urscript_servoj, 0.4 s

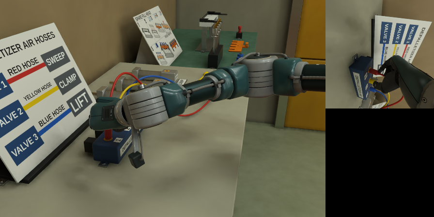R joints 78 38 -80 84 16 -90 22, 693 -298 942, 5 -83 -56, 100 5 1, 17, tips 15 24 125, 15 68 125, 7 43 74, -10 40 66, -21 39 60. Torso joints 621. Base. Camera 484 446 1332, 10 -91 -41, -99 -10 -1
servoj([1.3543, 0.6659, -1.4045, 1.4625, 0.2781, -1.5671, 0.3866])
rq_move(210)
set_thumb([0.015, 0.024, 0.125])
set_index([0.015, 0.068, 0.125])
set_middle([0.007, 0.043, 0.074])
set_ring([-0.010, 0.040, 0.066])
set_little([-0.021, 0.039, 0.060])
set_torso([0.621])
set_base([0.000, 0.000, 0.0000])

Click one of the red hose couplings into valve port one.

servoj([1.3260, 0.6727, -1.4097, 1.4638, 0.2628, -1.5591, 0.4074])
rq_move(245)
set_index([0.015, 0.062, 0.124])
set_middle([0.006, 0.043, 0.074])
set_base([0.000, 0.000, 0.0002])
